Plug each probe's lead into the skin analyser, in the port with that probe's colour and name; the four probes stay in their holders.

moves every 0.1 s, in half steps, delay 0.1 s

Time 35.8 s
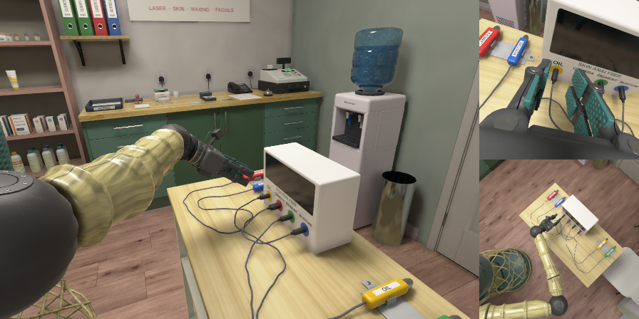C522 R496585427574559531538501408034e448537290

R457454485491500521500e503460492
R467466487493502516500
R483482494496502510500
R496492500
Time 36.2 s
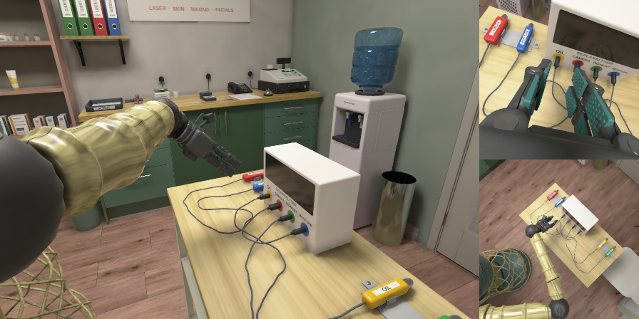C522 R488576424566570527538500407034e449528288

hold
R500500500
hold
hold
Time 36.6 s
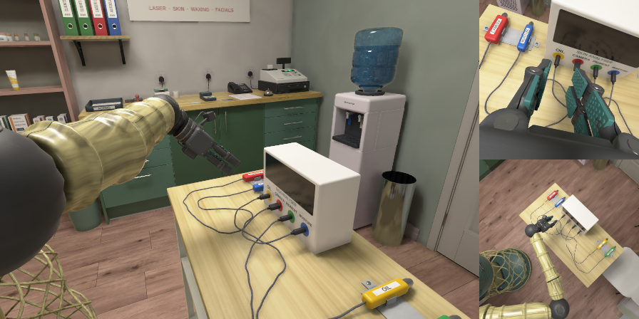C522 R488576424565571527538500407034e449527289

hold
hold
hold
hold
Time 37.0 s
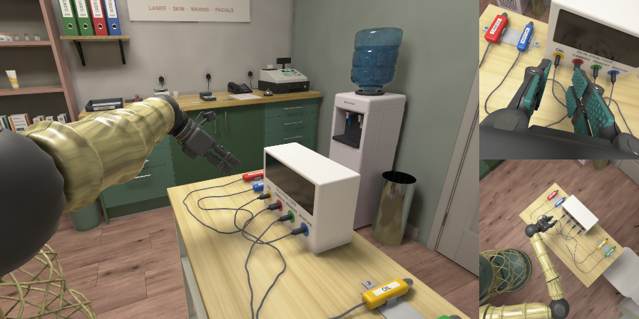C522 R488576424565571527538500407034e450527289

hold
hold
hold
hold
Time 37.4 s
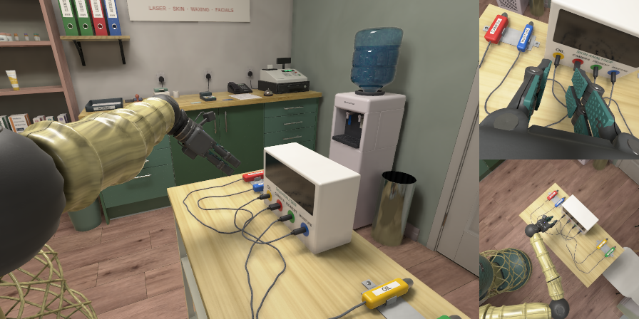C522 R488576424565571527538500407034e450527289

done
